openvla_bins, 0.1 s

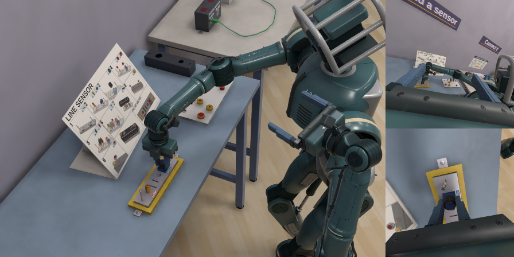R -105 121 1738, 5 68 73, 91 27 -32, 27. L 234 -41 1206, -65 -47 60, 72 -64 27, 110. Base. Camera 1388, -6 -69 -72

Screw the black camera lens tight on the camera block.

128 128 128 127 129 128 0 128 128 128 128 128 128 255 128 128 128
